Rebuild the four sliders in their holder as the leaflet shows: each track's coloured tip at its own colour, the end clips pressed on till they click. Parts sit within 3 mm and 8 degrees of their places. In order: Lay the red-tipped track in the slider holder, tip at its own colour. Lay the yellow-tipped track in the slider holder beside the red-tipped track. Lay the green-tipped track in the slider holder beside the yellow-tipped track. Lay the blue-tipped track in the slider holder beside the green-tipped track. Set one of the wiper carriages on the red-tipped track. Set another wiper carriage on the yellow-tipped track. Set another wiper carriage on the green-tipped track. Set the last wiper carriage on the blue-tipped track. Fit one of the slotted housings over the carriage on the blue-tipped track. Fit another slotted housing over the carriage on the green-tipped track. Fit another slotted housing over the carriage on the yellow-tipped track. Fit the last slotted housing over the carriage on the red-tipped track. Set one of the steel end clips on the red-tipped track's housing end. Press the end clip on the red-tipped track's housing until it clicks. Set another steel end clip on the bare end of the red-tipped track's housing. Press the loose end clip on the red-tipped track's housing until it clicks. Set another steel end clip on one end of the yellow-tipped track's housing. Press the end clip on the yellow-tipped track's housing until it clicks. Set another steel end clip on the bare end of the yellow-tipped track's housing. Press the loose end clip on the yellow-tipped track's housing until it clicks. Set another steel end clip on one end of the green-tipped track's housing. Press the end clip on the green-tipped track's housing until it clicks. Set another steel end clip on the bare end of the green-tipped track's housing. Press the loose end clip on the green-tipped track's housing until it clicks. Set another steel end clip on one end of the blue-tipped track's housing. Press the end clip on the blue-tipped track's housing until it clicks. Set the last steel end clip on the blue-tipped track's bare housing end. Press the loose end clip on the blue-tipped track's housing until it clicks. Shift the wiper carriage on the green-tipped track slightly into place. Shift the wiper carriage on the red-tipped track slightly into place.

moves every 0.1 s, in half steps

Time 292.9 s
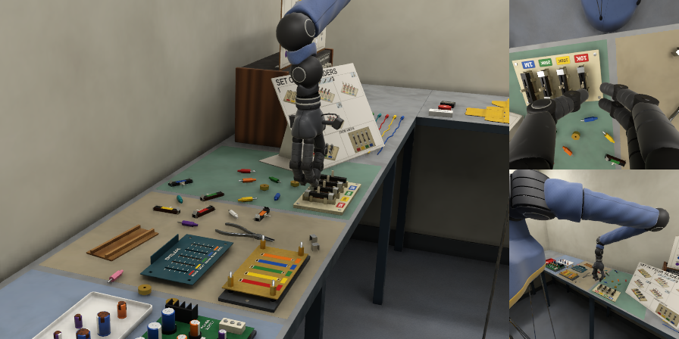C518 R537631631509600503454507411018t500479677i515519678m485519678e578498713

R500498431492440501500
R498498432494440501500
R501500435494440501500
R501500437494440503500
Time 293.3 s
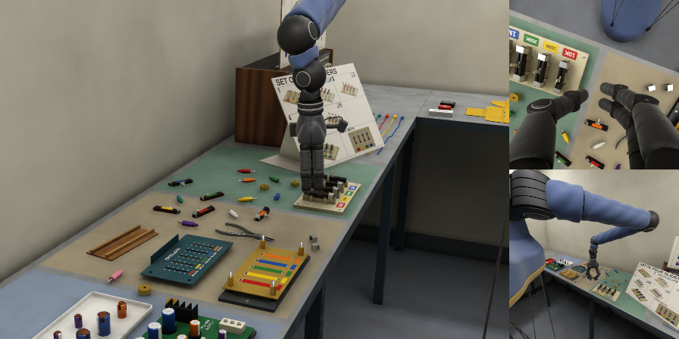C518 R536631617507600503497503400018t500479677i515519678m485519678e567500706

R501498437494440503500e461510469
R501498437494440503500e459506466
R501498435494440503500e458506464
R500498433494440503500
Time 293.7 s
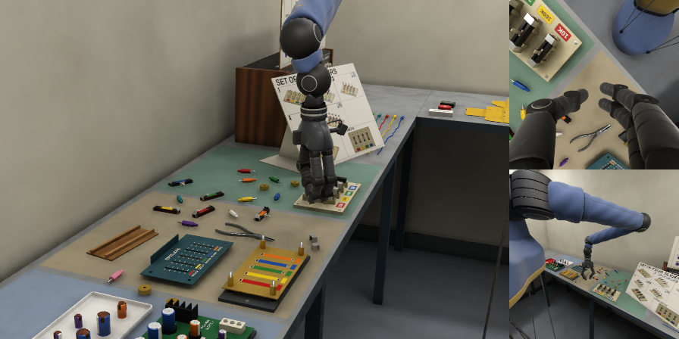C518 R536631603504600502540500408018t500479677i515519678m485519678e558502698

R500500431496440503500
R500500431496442503500
R500500429496440503500
R501500425496440503500e452506446
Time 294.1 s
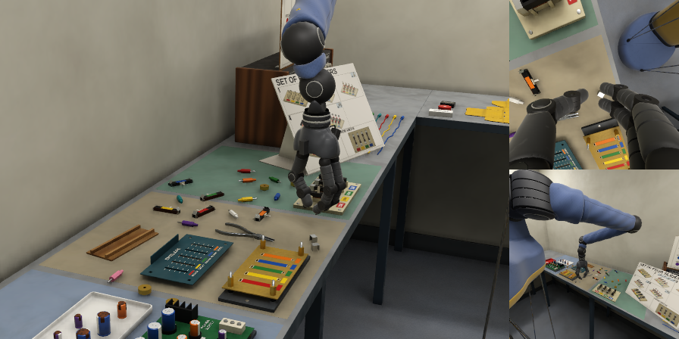C518 R535632589502600501576499435018t500479677i515519678m485519678e548505688

R501504421498440502500
R500512419498442502500
R500524427498450502500
R500536443498460502500
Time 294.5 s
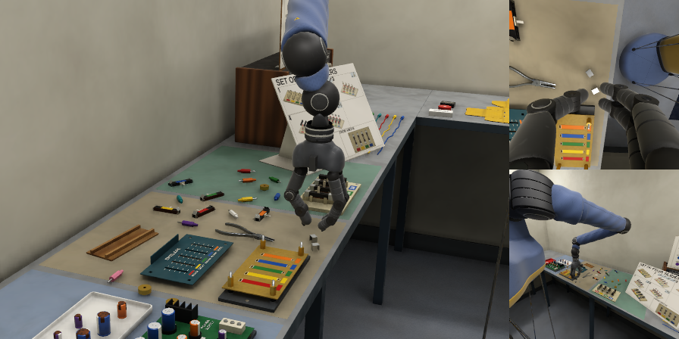C518 R535636573501600501595500469018t500479677i515519678m485519678e536508673

R503538463498474502500
R504532483
R503520493
R504508497
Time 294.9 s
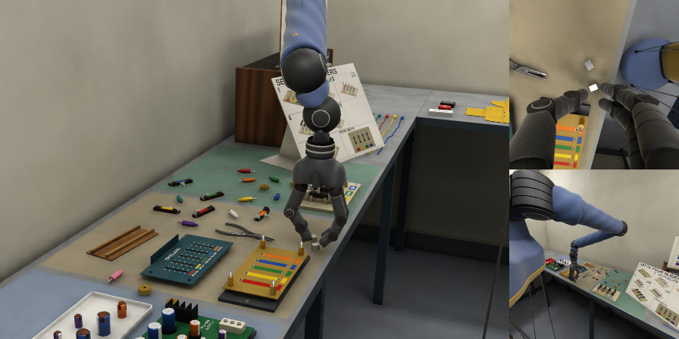C518 R535642570500600500597500477018t500479677i515519678m485519678e534513668

hold
hold
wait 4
R502500498500498500500
R500502498
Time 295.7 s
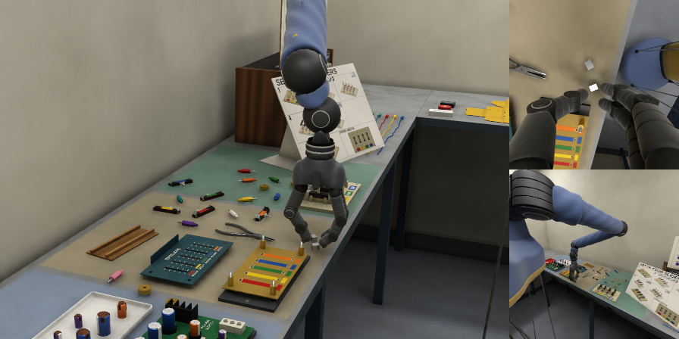C518 R535643570500600500597500477018t500479677i515519678m485519678e534514668

R497506496
R500506498
R502508498500498500500
R502508500
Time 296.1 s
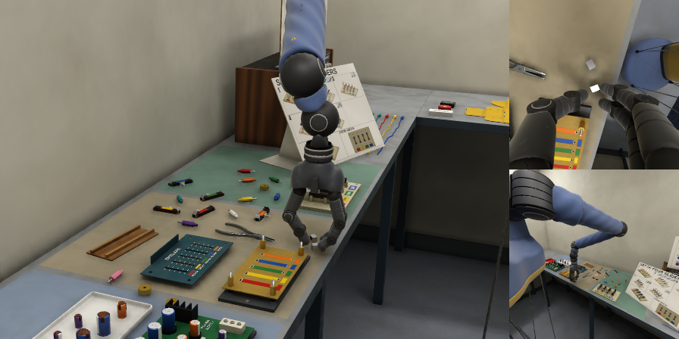C518 R534645570500600500598500478018t500479677i515519678m485519678e534515668

R504508497
R504508497e500500500
R502508498
R500506498
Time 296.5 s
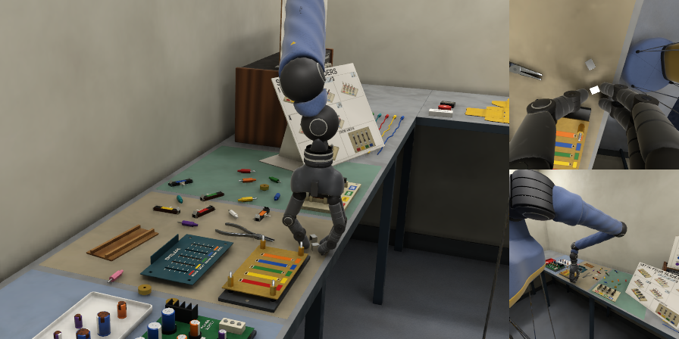C518 R534647570500600500598500478018t500479677i515519678m485519678e534515667

R502504500
hold
hold
Rt500505500i500495500m500495500
hold
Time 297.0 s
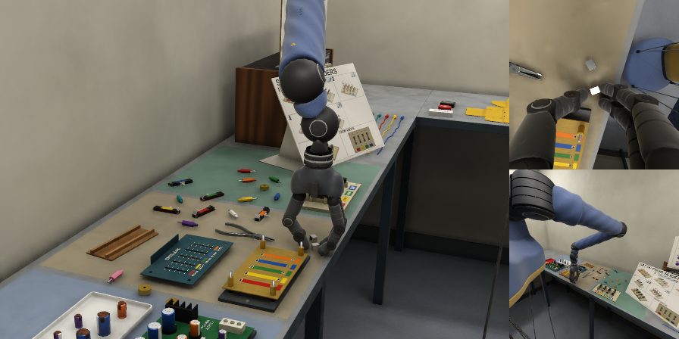C518 R534647570500600500598500478017t500479677i515518678m485518678e534515667

Rt500505500i500495500
Rt500502499i500498499m500499499
Rt500505498i500496499m500497499
Rt500508497i500495498m500495498
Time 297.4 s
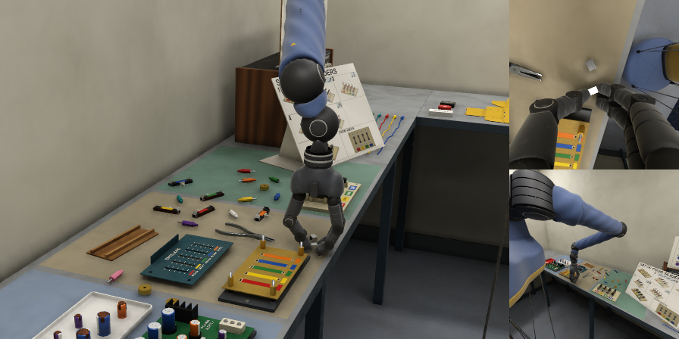C518 R534647570500600500598500478009t500482676i515514678m485514677e534515667

Rt500508497i500494498
hold
Ri500493498
Rt500505498m500499500
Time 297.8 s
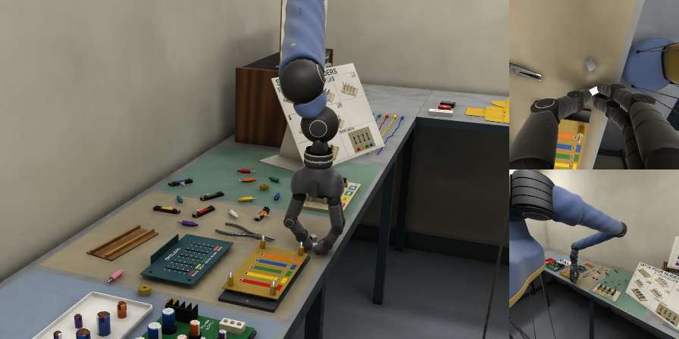C518 R534647570500600500598500478005t500485676i515514678m485510676e534515667

hold
R502490498
R502474498
R503452506500506500500
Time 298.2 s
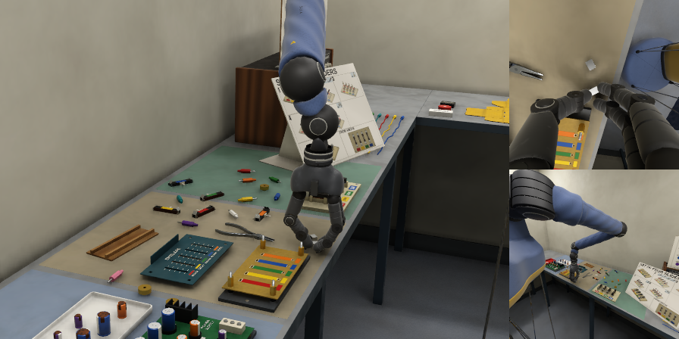C518 R534645570500600500598500478005t500485676i515515678m485509676e534514667

R505434520502520500500
R508432543504536499500
R513444575506550499500e542462569
R514464597506558499500e558466582
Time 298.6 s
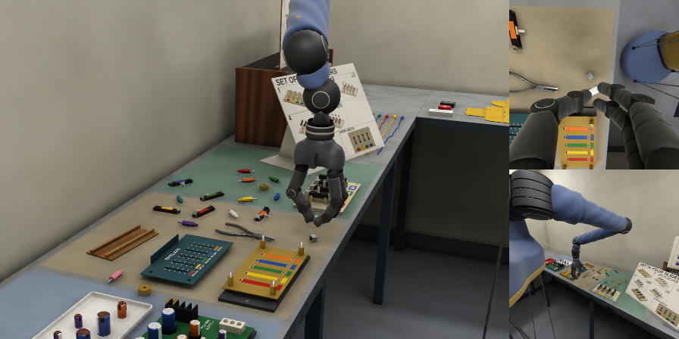C518 R535633579500600502590501456005t500485676i515515678m485509676e539507677

R513482603506560499500e567476583
R514494599508562499500e566486577
R512498595508562501500t500505499i500492497e564488567
R511498589508562503500e562484562
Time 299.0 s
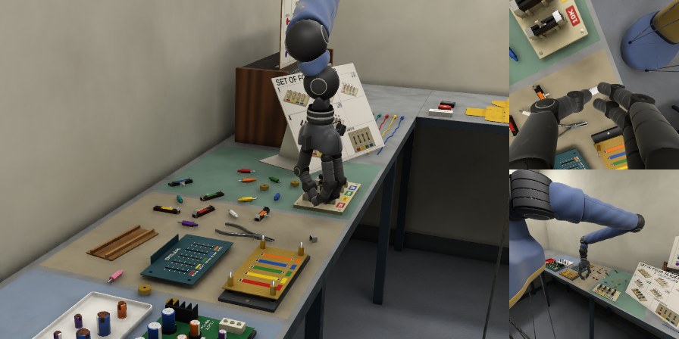C518 R538631601502600505561503421005t500485676i515515678m485509676e552503693

R513496587508562503500
R513496587508562503500
R513496587508562503500
R513496587508562503500
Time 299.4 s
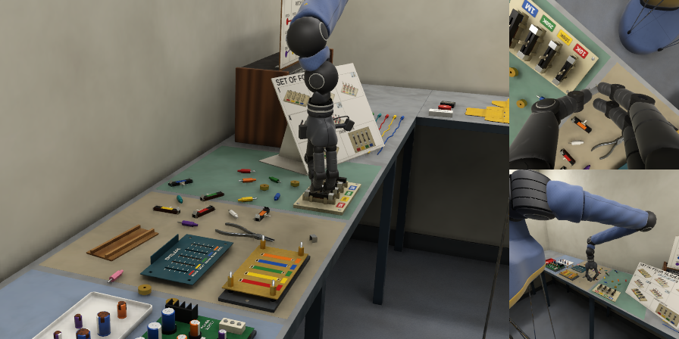C518 R540630620503600509520508402004t500485676i515515678m485509676e566500705

R513496589509562505500t500504498
R513496589509562507500i500493497
R513496591509562507500t500503499e569480543
R512496595509560507500t500504499i500492497
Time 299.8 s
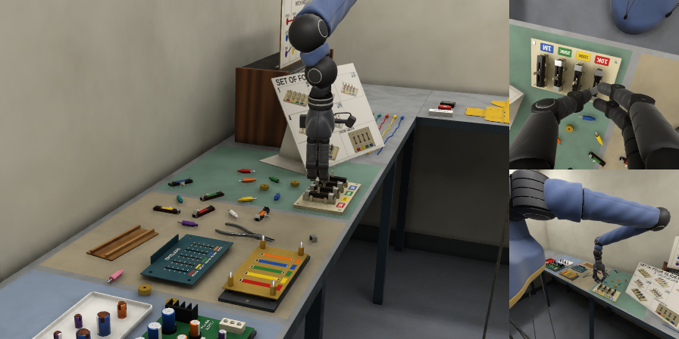C518 R542630640504599513474514404005t500485676i515514678m485509676e580497715

R513496601511560506500t500506498i500491497m500499500
R515498603511558506500
R515500601509554507500
R514506593507542507500t500505498i500493497
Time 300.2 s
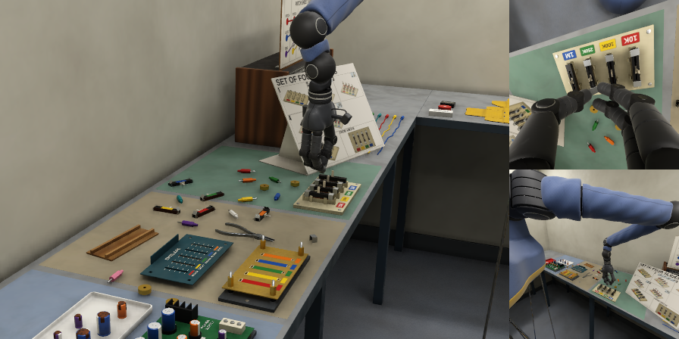C518 R545630662506598517436517425004t500485676i515514678m485508676e595493722

R511514575505528505500t500504499m500501501
R507522549505518503500t500503499i500494498
R503526522502508502500m500502501
R501520506t500502499
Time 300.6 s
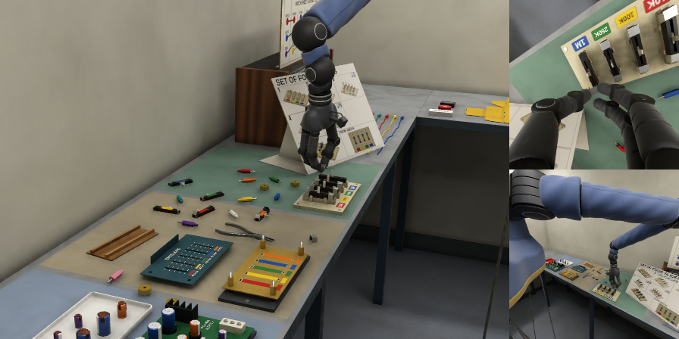C518 R546635674507598518425517436005t500484677i515514678m485509677e602493725

Ri500495498m500502500
hold
hold
Rt500504499i500494498m500499500
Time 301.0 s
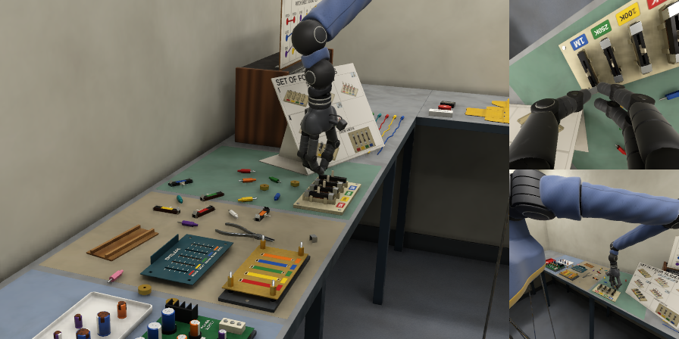C518 R546637674506598518425517436007t500484677i515514678m485511677e602493725

Rt500506498i500493497m500498499
Ri500492497m500497499
hold
Rt500505498i500493497m500499500
Rt500504499i500494498m500501501
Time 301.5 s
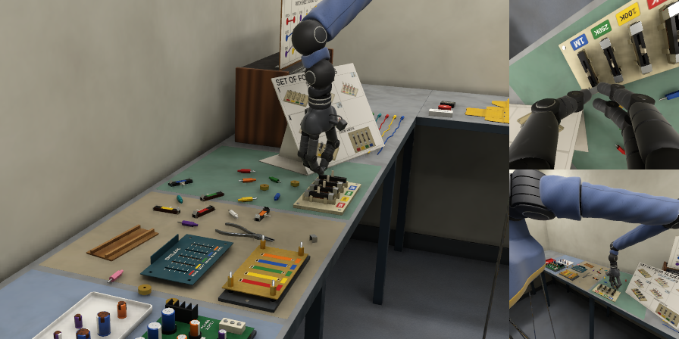C518 R546637674506598518426517435004t500484677i515514678m485508676e602493725

hold
Rt500503499i500495498
Rt500502499m500502500
Ri500496498
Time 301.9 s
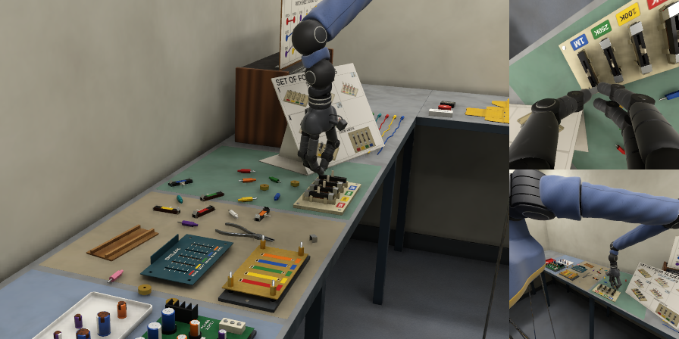C518 R546637674506598518426517435006t500484677i515514678m485510677e602493725

Ri500496499m500502501
hold
Rt500505498i500494498m500498500
Rm500498499
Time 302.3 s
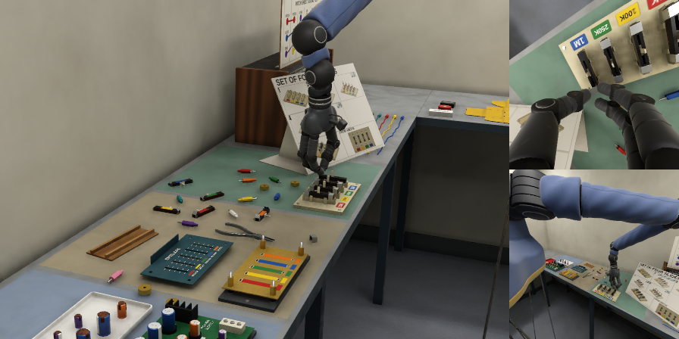C518 R546637674506598518426517435007t500484677i515514678m485511678e602493725

Rt500504499
Rt500503499i500495498
R501500496m500501500
R499502494504502501500
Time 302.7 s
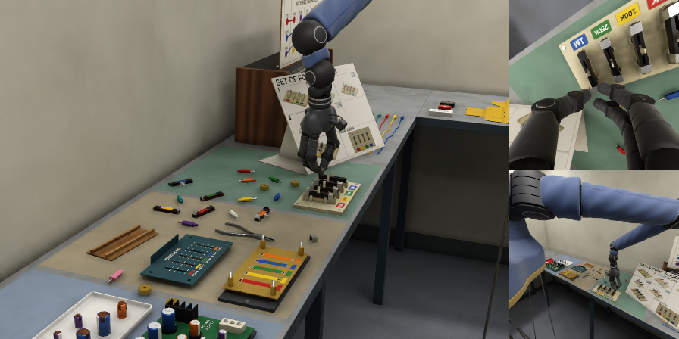C518 R546637674506598518426517435006t500484677i515514678m485510677e601493725

R497504494507504503500t500502499
R497506494
R502504498t500503499i500494498
R504502499t500505499m500499500
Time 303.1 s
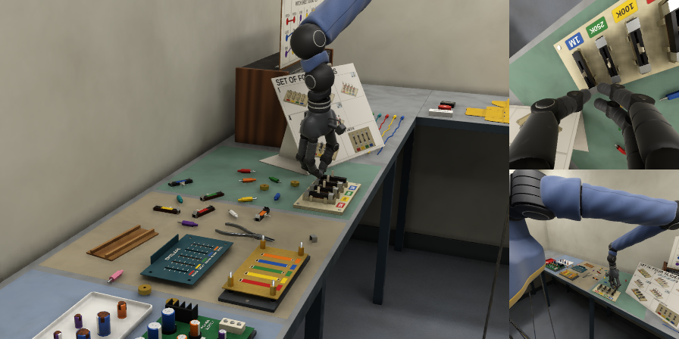C518 R545638673506598521424518437006t500484677i515514678m485511677e599494724

R504498501t500506498i500493498m500498500
R502498502
R502498502494500503500t500504499i500494498m500499500
R505498503485500506500t500502499i500495498m500501500
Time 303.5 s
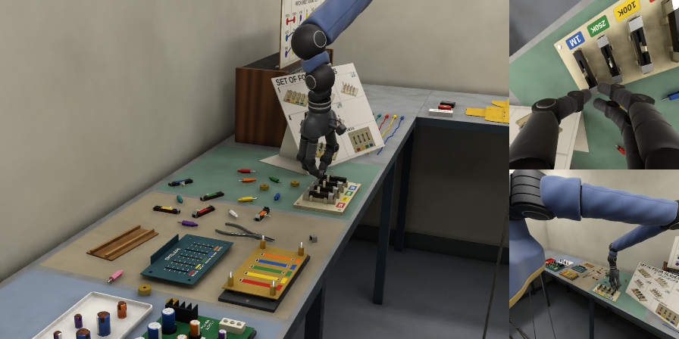C518 R545639674505598520424516437005t500485677i515514679m485509677e600494724

R507498505477500507500t500501499m500502500
R507500505475500510500i500496498
R503502504477500509500i500497499m500502501
R503502504483500509500t500504499i500495498m500500501
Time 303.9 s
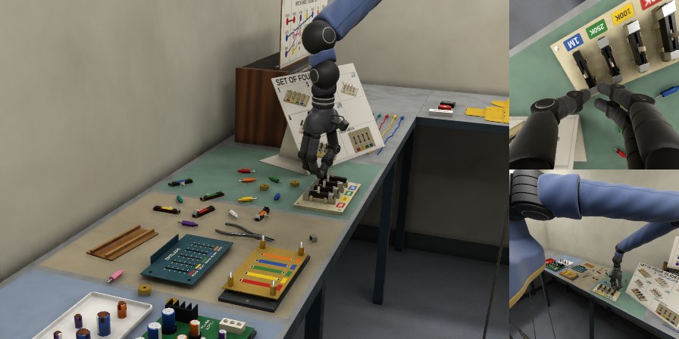C518 R546640675499600504424502435007t500483677i515514678m485511677e613489728

R500504500489500506500t500507498i500493498m500498499
R502506498i500492497m500497498
R502506498496500501500i500493498m500498499
R504504497t500503499i500494498
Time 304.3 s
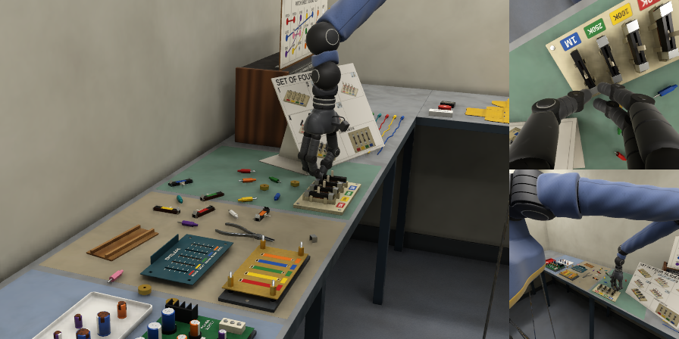C518 R546641675497600499424497435004t500485676i515514678m485509676e616489729

R504502497m500501501
R504504497t500502499i500495498m500502501
R502506500t500501500
Ri500496499m500502501
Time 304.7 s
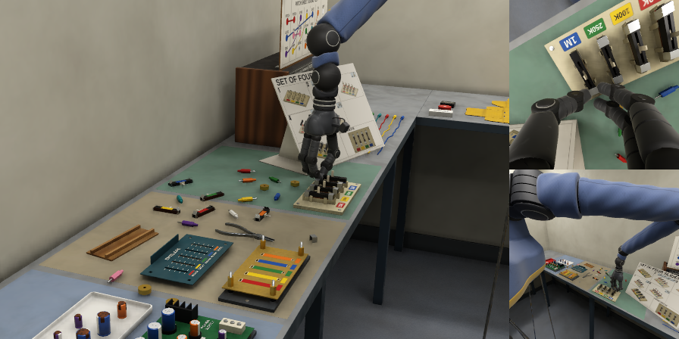C518 R546642675497600498424497436006t500484677i515514678m485510677e616489729

hold
R504496497
Ri500497499
Rm500501500
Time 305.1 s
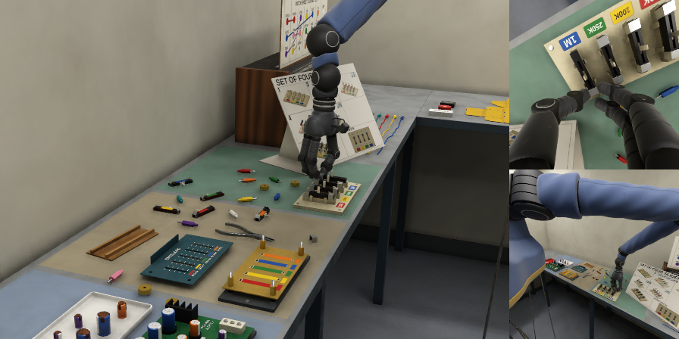C518 R546643675497600498424497436007t500483677i515514678m485511678e616489729

Rt500502499i500498499
R502498498t500501500i500499500
R502500498t500499500i500501500
Rt500498500i500502500m500502500
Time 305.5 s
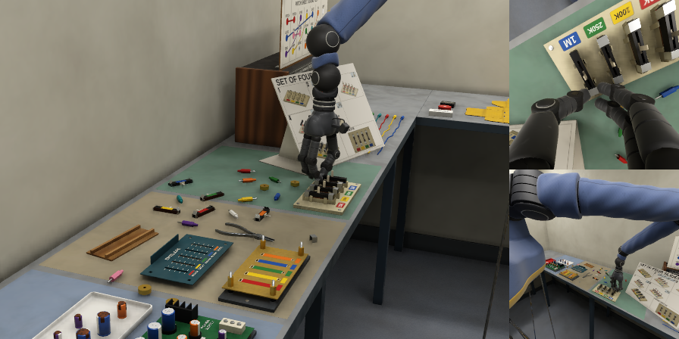C518 R546643675497600498424497436008t500483677i515515679m485512678e615489729

Rt500496500i500503500m500503500
Rt500495500i500504500m500505500
R502494498t500497500i500504500m500506500
R502484498502502500500
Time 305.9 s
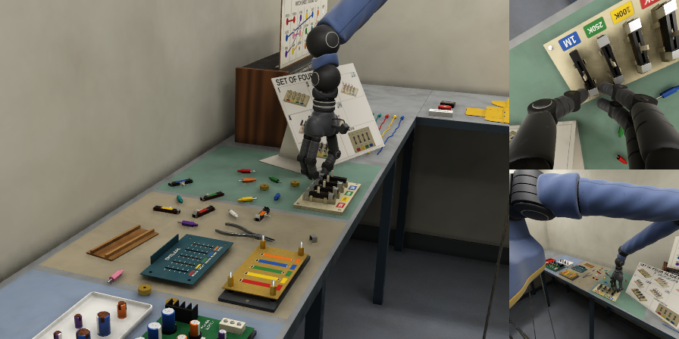C518 R546643675497600498424497436017t500478677i515519678m485517678e615489729

R502472500502506498500t500501499
R502470498501514496500
R499474496503522492500
R495484493504528489500
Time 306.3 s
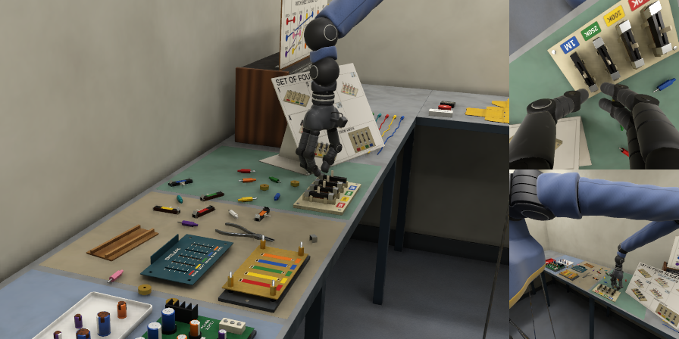C518 R546638675500600500418500443018t500479676i515520679m485519678e615488729

R490494489506528487500
R486498488506528487500
R486498486506528489500
R488500486507526491500
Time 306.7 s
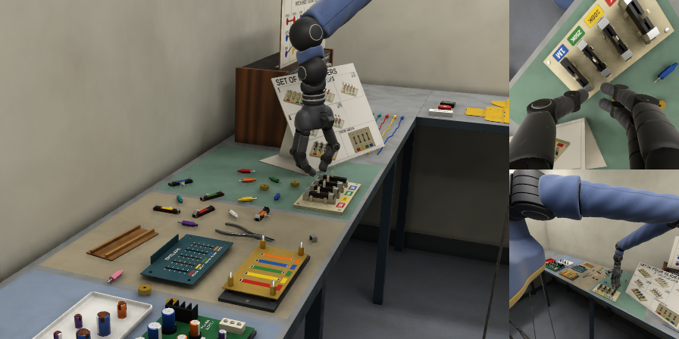C518 R543637673508600502409508459018t500479676i515520679m485519678e606491726

R490502487507520493500e453508485
R495508493503512495500
R499512496502504498500
R504514499
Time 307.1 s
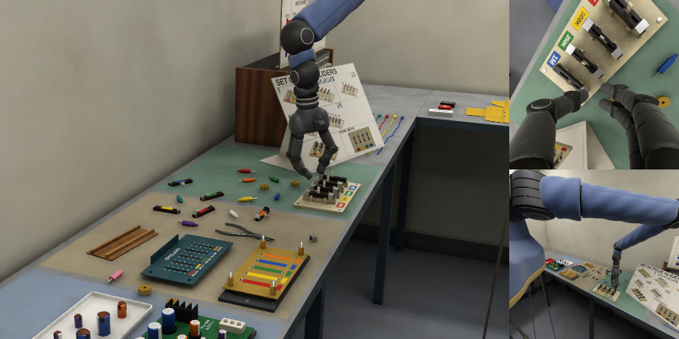C518 R541639671513599504405514471018t500479676i515520679m485519678e600493724

R506518499
R506522499
R504526499t500499502
R504526499
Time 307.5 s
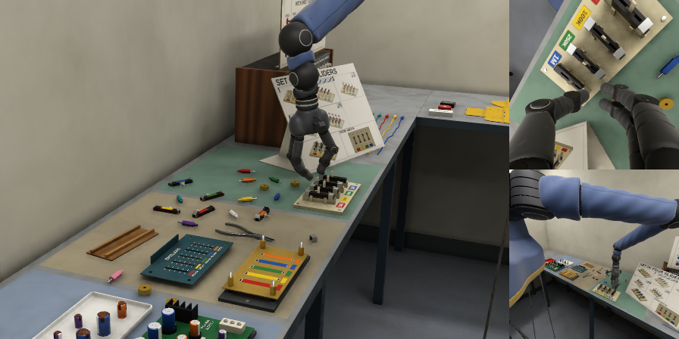C518 R542640671515599505406516471017t500480674i515520679m485519678e598493723

Rt500498503
Rt500498504
Rt500497504
R506522499t500497504
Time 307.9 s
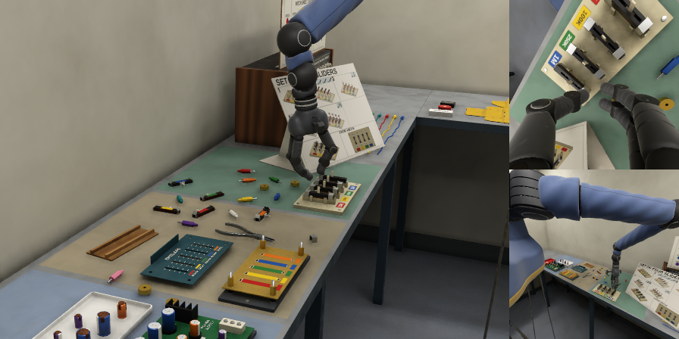C518 R542639671516599505406517471017t500480675i515520679m485519678e597493723

R506512499t500497504
R506494497
R506472489497496507500
R507450477497488505500t500497502
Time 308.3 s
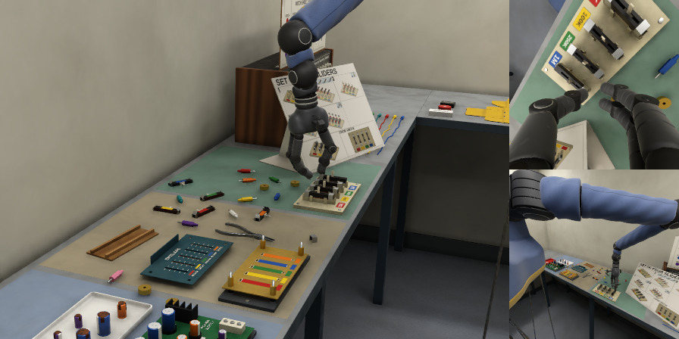C518 R542638671515599505406516471019t500478679i515520679m485519678e599493724

R502448445495472505500t500501498
R500464413492456503500
R497484399492444501500
R494496404492440501500
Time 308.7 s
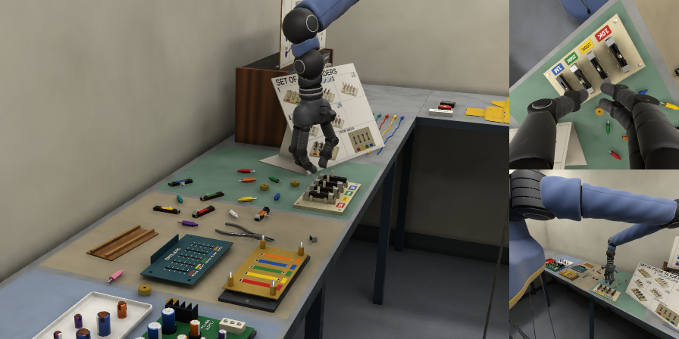C518 R541630656511599503418511444019t500479677i515520679m485519678e595493722

R495502412492440501500e444510474
R500500415492440501500e446508474
R500498417492440503500e447510471
R501498421492442503500
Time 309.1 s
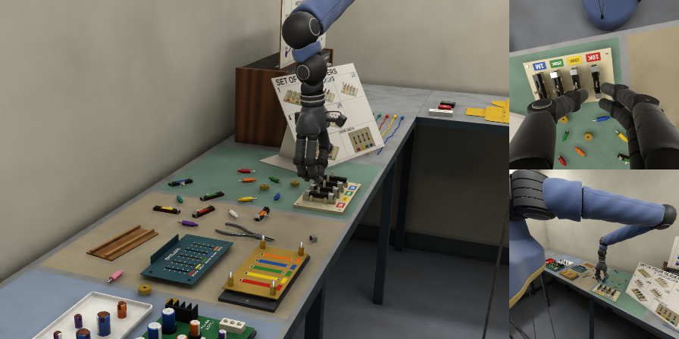C518 R540631638509600503450507414019t500479677i515520679m485519678e583495716

R499498421492442503500
R499500423494442503500
R499500421494440503500
R499500421494440503500
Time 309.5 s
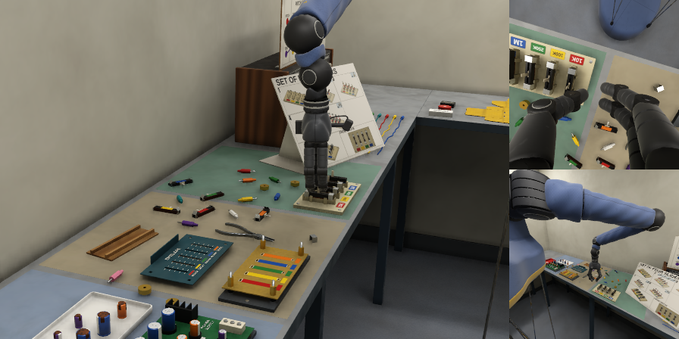C518 R539631621506600502491502400019t500479677i515520679m485519678e572499709

R498500419494440503500e446512459
R498498419496442503500e441510454
R498498415497442505500e440512450
R499502411497440505500e439516444
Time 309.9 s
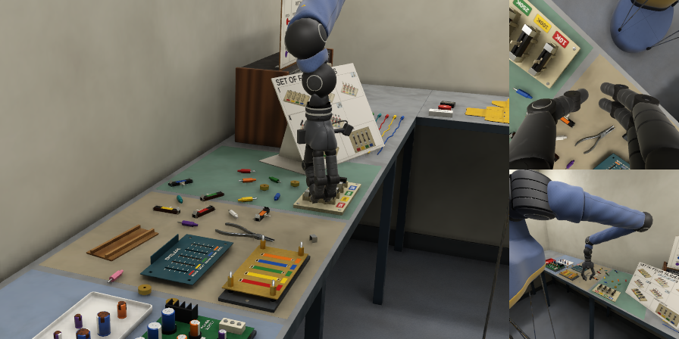C518 R538631604503600501534500406019t500479677i515520679m485519678e558501698

R499510409497444505500e438520438
R498518413496448503500
R500530431498460502500
R501536451498472502500
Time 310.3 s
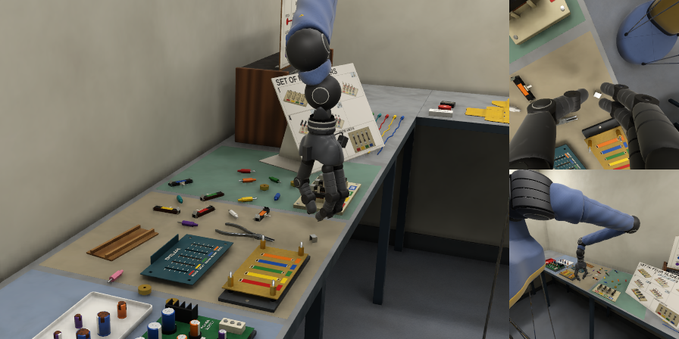C518 R537636587501600500566500425019t500479677i515520679m485519678e545506685

R502536471498484502500
R502528488
R503516495
hold
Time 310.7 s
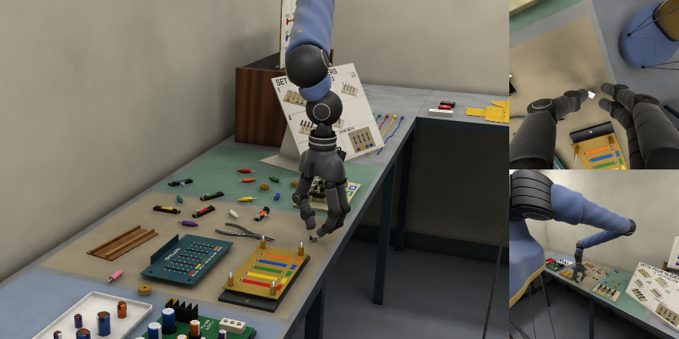C518 R537642583500600500572500430019t500479677i515520679m485519678e543511681

hold
hold
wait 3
R500498500
R498502502
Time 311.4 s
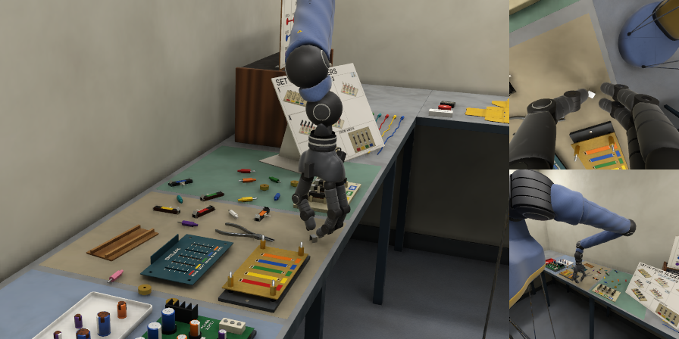C518 R537642583500600500571500430019t500479677i515520679m485519678e543511681

R497504505
R497504505
R498504502
R502506500
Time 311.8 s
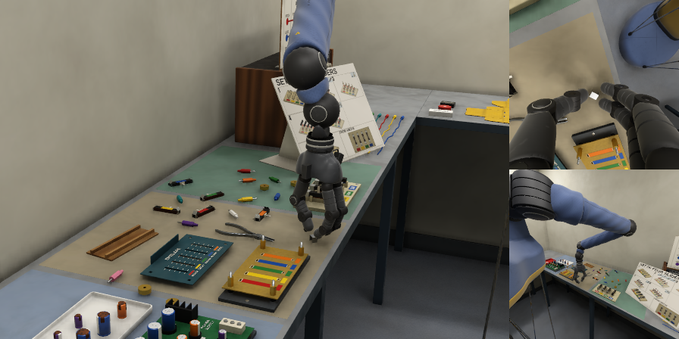C518 R536644584500600500571500430019t500479677i515520679m485519678e544511682

R502508498500498500500
R502508498
R502508498
R504508497
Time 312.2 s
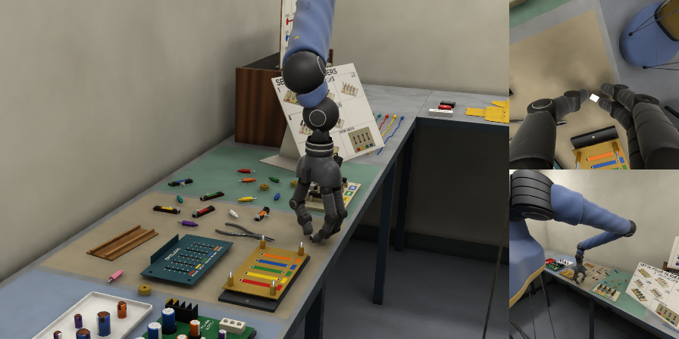C518 R536646584500600500572500431019t500479677i515520679m485519678e544513681

R504506499
R502502500e500496500
hold
hold
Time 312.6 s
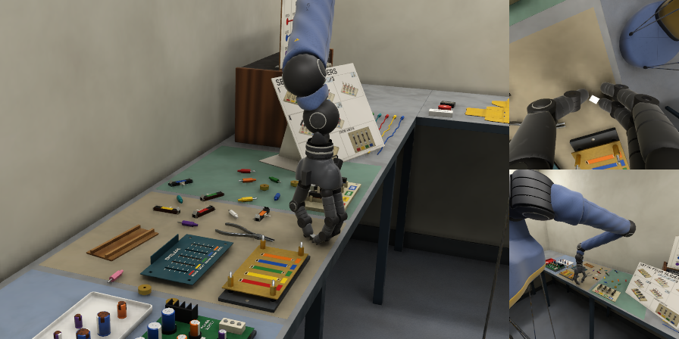C518 R536647584500600500572500431018t500479677i515520679m485519678e543512681

hold
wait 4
Rt500506500i500494500m500496501
hold
Rm500495500
